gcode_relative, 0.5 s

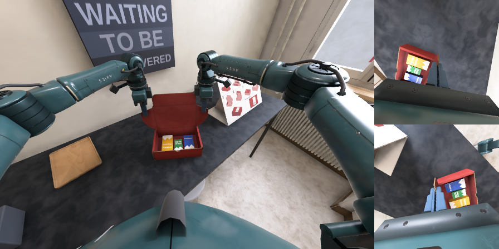R 587 -126 177, -1 -2 -100, -99 11 0, 2. L 581 142 177, -1 0 -100, 99 16 -1, 2. Base. Camera 113 -7 517, 74 -6 -67, -9 -100 0

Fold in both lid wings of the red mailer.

T1 G91 G1 X-32.9 Y18.1 Z-0.9 A2.8 B-2.5 C-51.8 S0.0
T2 G91 G1 X-30.5 Y-19.4 Z-2.0 A-1.8 B-1.9 C52.2 S0.0
